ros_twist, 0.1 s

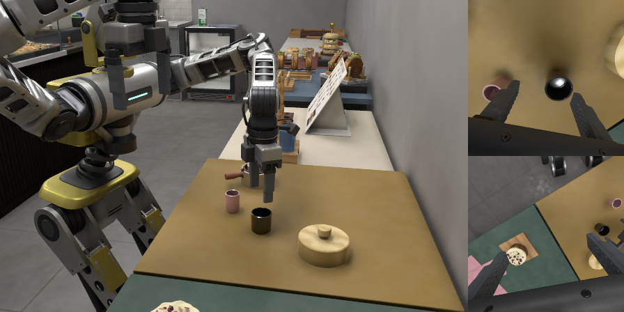R 340 -251 355, 0 0 -100, 0 100 0, 110. L 462 -13 95, -1 0 -100, 72 -69 -1, 72. Base. Camera 813 -820 530, -43 82 -37, 89 46 0

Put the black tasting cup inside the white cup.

right_twist: {linear: {x: 0.000, y: 0.000, z: 0.000}, angular: {x: 0.00, y: 0.00, z: 0.00}}
right_gripper: {position: 0.110}
left_twist: {linear: {x: 0.031, y: -0.057, z: -0.032}, angular: {x: 0.00, y: 0.00, z: 0.00}}
left_gripper: {position: 0.072}
cmd_vel: {linear: {x: 0.000, y: 0.000}, angular: {z: 0.00}}
